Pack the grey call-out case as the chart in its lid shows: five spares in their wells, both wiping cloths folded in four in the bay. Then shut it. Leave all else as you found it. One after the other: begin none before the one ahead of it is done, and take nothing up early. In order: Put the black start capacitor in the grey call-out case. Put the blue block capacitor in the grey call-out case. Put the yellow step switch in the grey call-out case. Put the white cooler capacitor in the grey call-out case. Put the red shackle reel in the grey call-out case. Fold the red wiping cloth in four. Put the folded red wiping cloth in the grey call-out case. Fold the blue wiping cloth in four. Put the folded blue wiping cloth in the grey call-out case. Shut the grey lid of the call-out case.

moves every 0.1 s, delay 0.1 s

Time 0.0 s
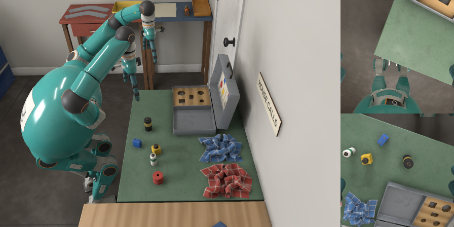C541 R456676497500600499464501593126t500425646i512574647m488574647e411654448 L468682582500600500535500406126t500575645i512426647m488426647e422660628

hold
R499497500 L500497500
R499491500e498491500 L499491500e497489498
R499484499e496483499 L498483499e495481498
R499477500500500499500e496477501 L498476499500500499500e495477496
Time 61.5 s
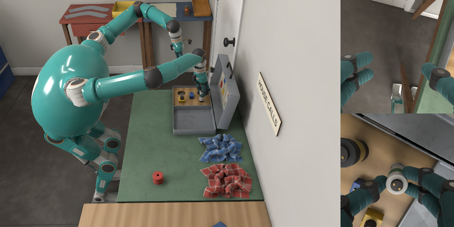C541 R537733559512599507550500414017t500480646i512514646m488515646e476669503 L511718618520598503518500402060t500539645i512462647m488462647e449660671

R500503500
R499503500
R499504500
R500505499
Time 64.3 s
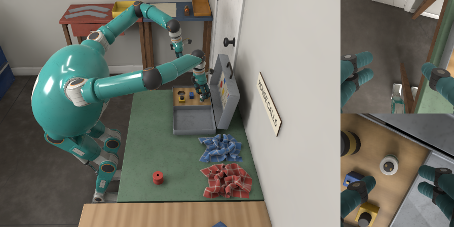C541 R532731550512599506544501410061t500460646i512538647m488538647e474664490 L511718619520598503518500402060t500539645i512462647m488462647e448660672

R479500450500512502500i500502500 L500500502
R479500450500512502500 L500500503
R479500451499512502500 L500500503
R480500452499511502500e478493461 L500500503
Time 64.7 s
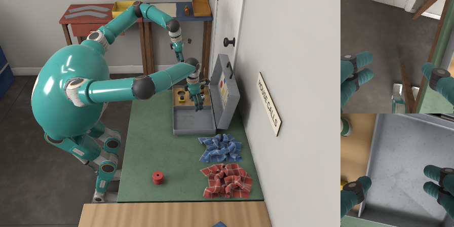C541 R523731528511599505527502404065t500459646i512540647m488541647e466661469 L511718620520598503518500402060t500539645i512462647m488462647e448660673

R480500451500511503500e476495462 L499500503
R479500451500511503500e474499462 L499500503
R479501451500512502500e472500464
R479501451500512502500e470500466 L500500502
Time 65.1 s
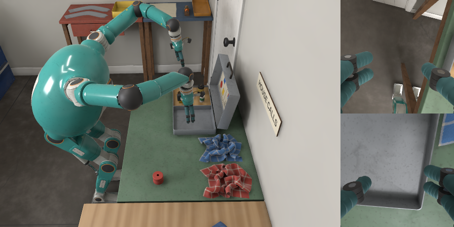C541 R515730510509600503512502401065t500459646i512541647m488541647e457660456 L510718621520598503518500402060t500539645i512462647m488462647e447660673

R479500451500511502500 L499500503
R479500451499511502500 L499500503
R479501451499511502500 L500500503
R480500451500512502500 L500500503
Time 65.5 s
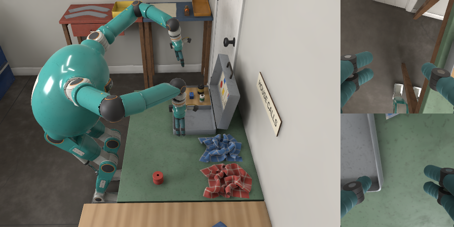C541 R505731488507600501495502400065t500459646i512541647m488541647e443661442 L510718622520598503518500402060t500539645i512462647m488462647e447660674

R480500451500512502500 L500500503
R479500451500511503500 L499500503
R479500452500511502500
R479500451500512502500 L500500502
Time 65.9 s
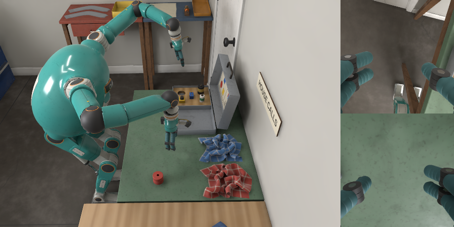C541 R495730464504600501475501403065t500459646i512541647m488541647e424665430 L510718624520598503518500402060t500539645i512462647m488462647e446660675

R479500451500512502500 L500500503501500499500
R479500452500511502500 L500500503
R480501453499511502500 L499500503500499500500
R483508459499509502500 L499500503
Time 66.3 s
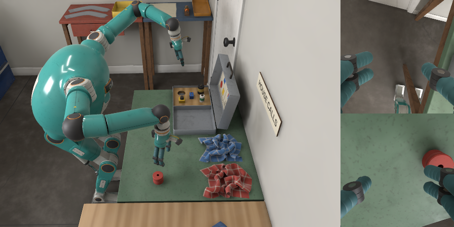C541 R485730443501600500458501409065t500459646i512541647m488541647e410667426 L510718625521598504518500402060t500539645i512462647m488462647e445660676

R488514469500507501500e486507496
R493511482500504501500 L500500501
hold
hold
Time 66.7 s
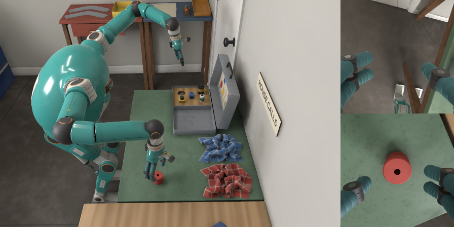C541 R480734431500600500451500413065t500459646i512541647m488541647e406669425 L510718625521598504519500402060t500539645i512462647m488462647e445661676

hold
hold
R501509501
R502519502500500499500
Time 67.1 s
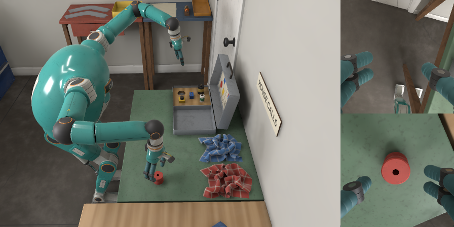C541 R480735431500600500451500413065t500459646i512541647m488541647e407669425 L510718626521598504518500402060t500539645i512462647m488462647e445661676

R502520501
R501516500
R500509500
hold
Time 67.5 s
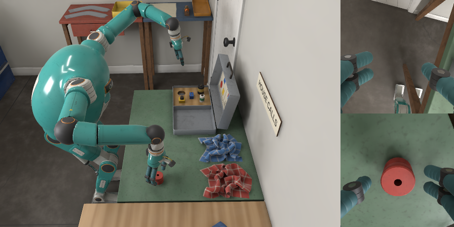C541 R481742432500600500451500413065t500459646i512541647m488541647e408669425 L510718626521598504518500402060t500539645i512462647m488462647e445661676

hold
Rt500504500i500496500m500496500
Rt500505500i500495500m500495500
R500500500t500505500i500495500m500495500
Rt500505500i500495500m500495500
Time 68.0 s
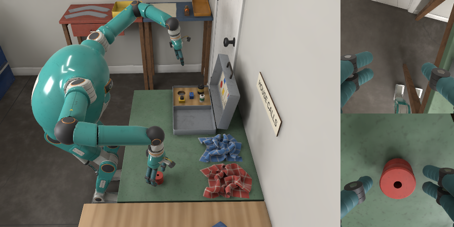C541 R481743432500600500451500413060t500461646i512538647m488539647e408669425 L510718626521598504518500402060t500539645i512462647m488462647e445661676

Rt500505500i500495500m500495500
Rt500505500i500495500m500495500
Rt500506500i500495500m500495500
Rt500506500i500495500m500495500
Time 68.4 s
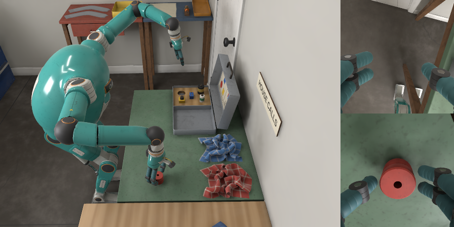C541 R481743432500600500451500413049t500467646i512533647m488533647e408669425 L510718626521598504518500402060t500539645i512462647m488462647e445661676

Rt500506500i500495500m500495500
Rt500501500i500495500m500495500
Ri500494500m500495500
Rt500505498i500497499m500498499
Rt500512497i500495499m500495499
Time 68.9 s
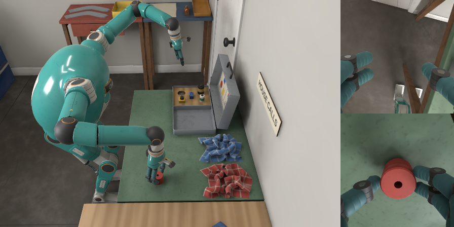C541 R481743432500600500451500413039t500471646i512526647m488527647e408669425 L510718626521598504518500402060t500539645i512462647m488462647e445661676

Rt500517495i500492498m500492498
R500498500i500491497m500491497
R500487500i500489497m500489497
R500474501
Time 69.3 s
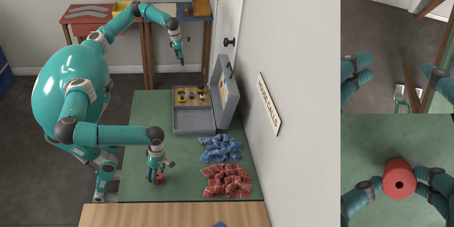C541 R481742432500600500451500413035t500475645i512527647m488527646e407669425 L510718626521598504518500402060t500539645i512462647m488462647e445661676

R500469503
R500470507
R503476521
R506483536
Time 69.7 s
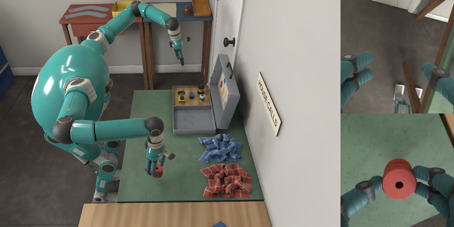C541 R481730433501600500450500413035t500475645i512526647m488527646e406668425 L510718626521598504518500402060t500539645i512462647m488462647e445661676

R509491547
R510497552
R509500553
R509500552
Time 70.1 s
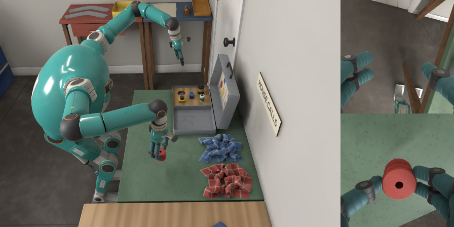C541 R485726455500600500451500413035t500475645i512526647m488527646e417666428 L510718626521598504518500402060t500539645i512462647m488462647e445661676

R509500552500500500500e531489514
R509500553
R510498553500500500500
R509500552
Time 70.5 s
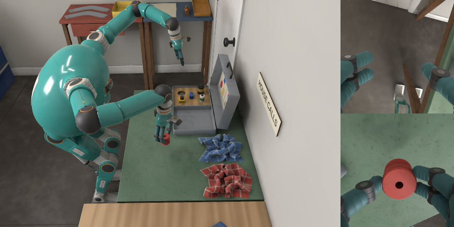C541 R489726475500600500451500413035t500475645i512526647m488527646e428662433 L510718626521598504518500402060t500539645i512462647m488462647e445661676

R509500553500500500500
R509500553e535490529
R510500553e534489533
R510499552
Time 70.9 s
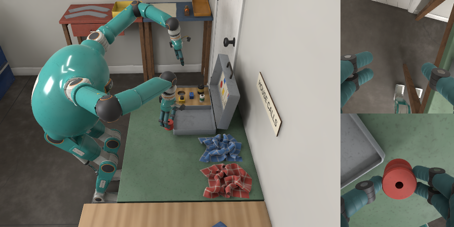C541 R493726499500600499451499413035t500475645i512526647m488527646e444658444 L510718625521598504518500402060t500539645i512462647m488462647e445661676

R509499552
R509500553
R509500553500500499500e526495542
R510499553e524495546
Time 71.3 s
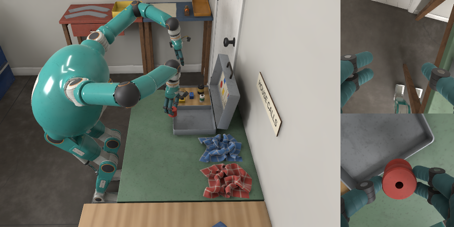C541 R497726522499600500451499413035t500475645i512526647m488527646e458656460 L510718626521598504518500402060t500539645i512462647m488462647e445661676

R510499553e521497546
R509500553
R509500553
R509500552
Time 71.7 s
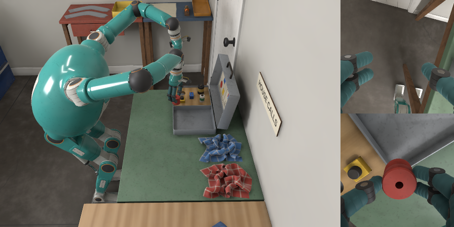C541 R502726548500600499451499413035t500475645i512526647m488527646e470655486 L510718626521598504518500402060t500539645i512462647m488462647e445661676

R509500552
R508501552
R507505547
R507511538
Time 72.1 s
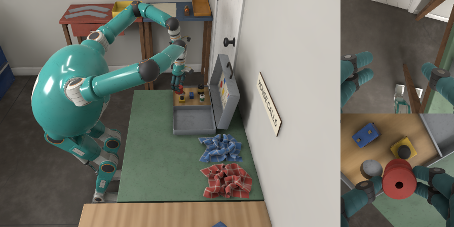C541 R506727571499600500451499413035t500475645i512526647m488527646e473659507 L510718626521598504518500402060t500539645i512462647m488462647e445661676

R505519522e501510524
R502523508
R500515501
R500505499
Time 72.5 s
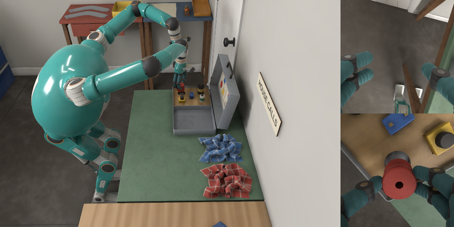C541 R508734579500600499450499413035t500475645i512526647m488527646e474663514 L510718626521598504519500402060t500539645i512462647m488462647e445660676

hold
hold
R503501498
R506502498
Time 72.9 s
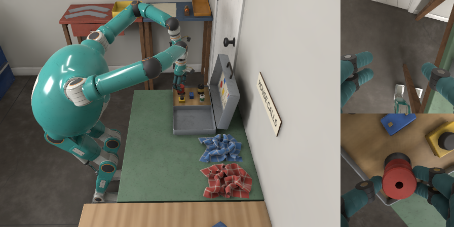C541 R508735579500600500451500413035t500475645i512526647m488527646e474663514 L510718626521598504518500402060t500539645i512462647m488462647e445660676

R505503498
R501503500
R500503500
R500503500
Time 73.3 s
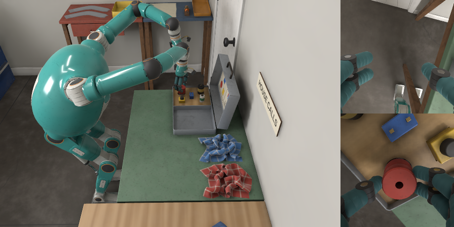C541 R510736578500600500451500413035t500475645i512526647m488527646e474664514 L510718626521598504518500402060t500539645i512462647m488462647e445660676

R500503500
R500503500
R500505500
R500507500
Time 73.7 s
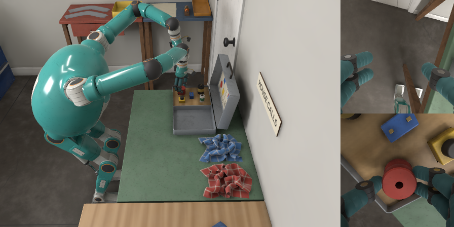C541 R510738578500600500451500413034t500475645i512526647m488527646e475665514 L510718626521598504518500402060t500539645i512462647m488462647e445660676

R500509500
R501512499
hold
R503507498
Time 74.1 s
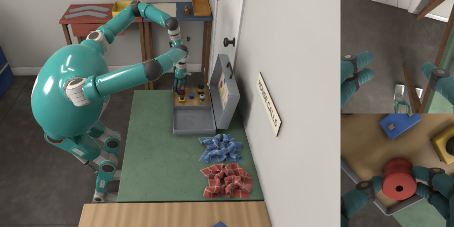C541 R509741579500600500451500413034t500475645i512525646m488527646e475666514 L510718626521598504519500402060t500539645i512462647m488462647e445660676

hold
R501501499500500500500
Rt500509498i500492498m500492498
Rt500503499i500497499m500497499
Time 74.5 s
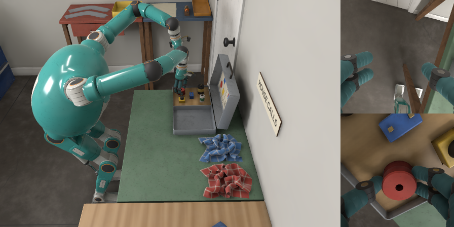C541 R509742579500600500450500413034t500475645i512525646m488527646e475667514 L510718626521598504518500402060t500539645i512462647m488462647e445660676

Rt500499500i500501500m500501500
Rt500498500i500502500m500502500
Rt500497500i500504500m500503500
Rt500497500i500504500m500504500
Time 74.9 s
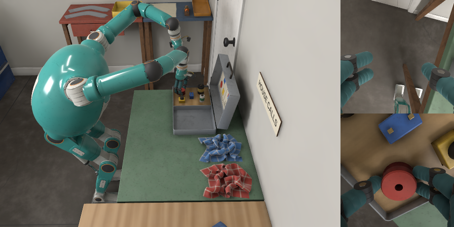C541 R510742578500600500450500413040t500472645i512528646m488530646e475667514 L510718626521598504518500402060t500539645i512462647m488462647e445660676

Rt500493500i500505500m500505500
Rt500495500m500503500
R500500500m500501500
hold
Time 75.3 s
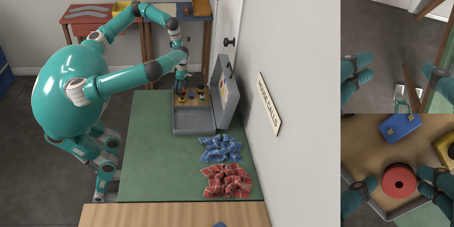C541 R510742578500600500450500413049t500466645i512532646m488533646e475667514 L510718626521598504518500402060t500539645i512462647m488462647e445660676

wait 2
R500484500t500505500i500495500m500496500 L500484500t500492500i500509500m500508500
R499468500 L500469500t500488500i500512500m500512500
R499460500t500505500i500495500m500496500 L496465501500499500500t500488500i500511500m500512500
R499462498t500503500i500497500m500496500 L493471501500495501500t500494499i500505499m500505499
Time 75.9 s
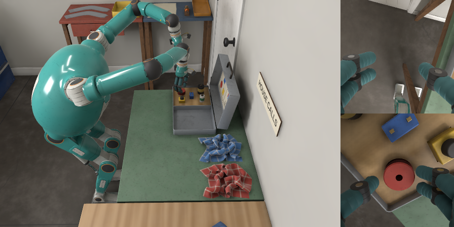C541 R510735578500600500451500413043t500470645i512529647m488531646e474664514 L510712626521598504518500402048t500533646i512468647m488468647e444658675

R500464493500502501500i500499500m500499500 L493481502498485501500t500497500i500503500m500503500
R501469485500506501500t500508498i500494499m500494499 L494491501497476502500t500494499i500505499m500505499
R501479470500515500500t500502500i500499500m500499500 L495496501497471503500t500488497i500510498m500510498e501493495
R502489456500523500500t500507498i500494499m500494499 L494497501497470503500t500501500i500500501m500500501
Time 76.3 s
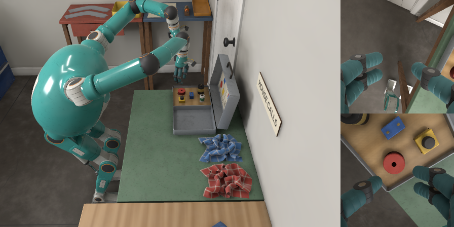C541 R510718573499600500445500417033t500476645i512525646m488526646e472655507 L506703626517598506543498410031t500524645i512476646m488476646e443655674

R502497449500527500500t500497501i500502501m500500501e494488456 L493498501497471502500i500497501m500497501
R502500449500526500500e491489457 L493499501497471502500
R502500449500526500500 L492499502496471502500
R502500448500526500500i500501500 L491499502496471502500
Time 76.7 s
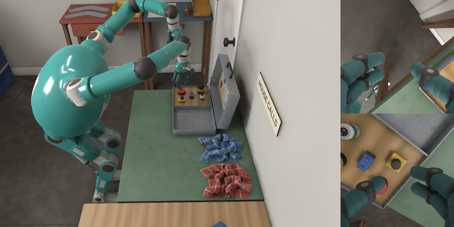C541 R510717552500600501417500444034t500474645i512525647m488526647e468651487 L503702627511599507578496438033t500526645i512476647m488475647e443654674

R502500448500526501500t500499500 L491500502497470503500
R502500451499524501500 L491500502497470503500e497496501
R501500470499515500500 L492500502496471502500e495496502
R500500490 L491500502496471502500e494498504
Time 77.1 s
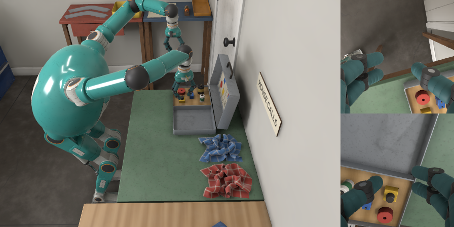C541 R511717532500600501403500475035t500473645i512526647m488526647e463650475 L500702628505600505596496473034t500526645i512475647m488475647e442653675

L491501503496471503500e495500504
L492500503497473503500
L495500501498483502500
L498499500499494500500
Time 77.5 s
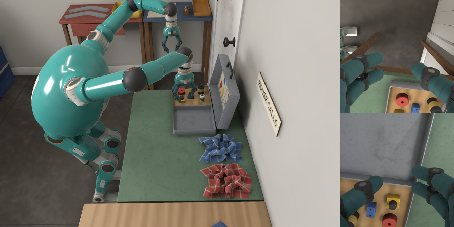C541 R511717529500600500402500479036t500473645i512526647m488526647e463650473 L496702629500600501599500515034t500526645i512475647m488475647e439652676

hold
hold
B500499500
B500497499
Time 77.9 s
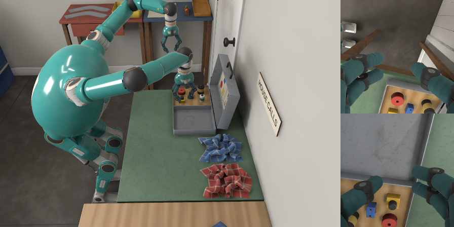C541 R511717529500600500402500479036t500473645i512526647m488526647e463650473 L495702629500600500598500520034t500526645i512475647m488475647e439652677

B501493497
B501489496
B501485495
B501482494
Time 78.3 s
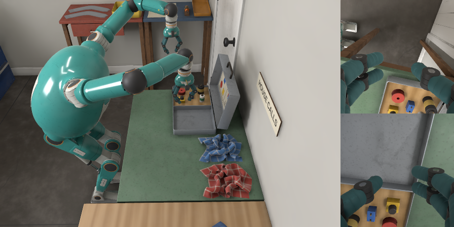C541 R511717525500600500402500480036t500473645i512526647m488526647e462650470 L496702624500600500598500519034t500526645i512475647m488475647e440652674

B502479493
B502476492
B502473491
L500500499 B502471490
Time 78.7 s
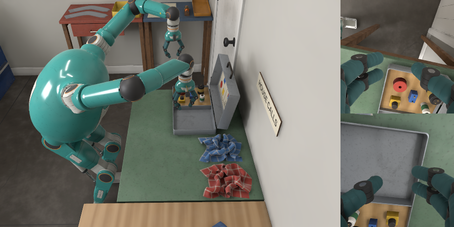C541 R511717512500600500402500482036t500473645i512526647m488526647e461650459 L499702612500600500599500517034t500526645i512475647m488475647e443652663

B502469489
B503466488
B503464488
B503463487
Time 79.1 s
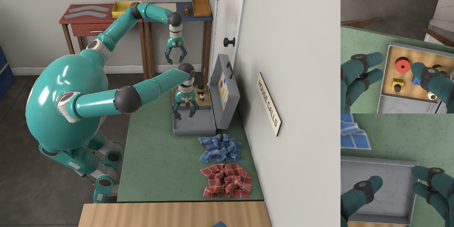C541 R511717493500600500401500486036t500473645i512526647m488526647e460650442 L502702593500600500599500514034t500526645i512475647m488475647e448652647

B503462487
B503462487
B502462487
B502462486
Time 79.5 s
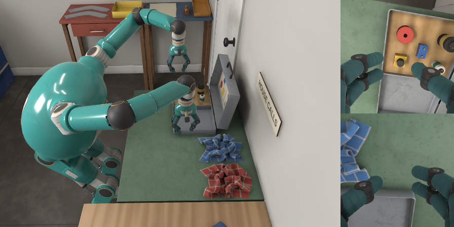C541 R510717468500600500400500490036t500473645i512526647m488526647e456650417 L505702568500600500600500509034t500526645i512475647m488475647e455652622

B503462487
B503463487
B503464488
B503465488
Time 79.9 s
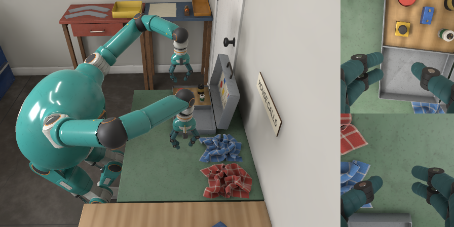C541 R508717449500600500400500494036t500473645i512526647m488526647e453650402 L507702549500600500600500506034t500526645i512475647m488475647e458652608

B502467489
B502469489
B502472490
B502475491
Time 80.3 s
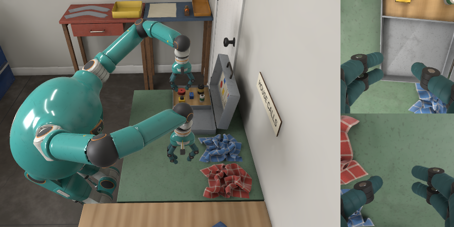C541 R506717430500600500400500497036t500473645i512526647m488526647e449650385 L508702530500600500600500502034t500526645i512475647m488475647e461652590

B502478492
B502481493
B501484495
B501487496
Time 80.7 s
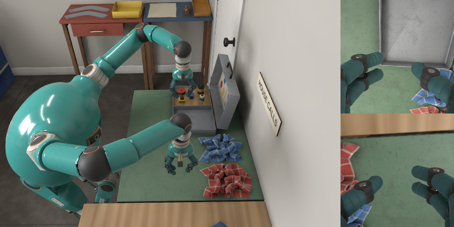C541 R504717417500600500400500499036t500473645i512526647m488526647e445650371 L509702517500600500600500500034t500526645i512475647m488475647e463652576

B501491497
B501495498
hold
hold
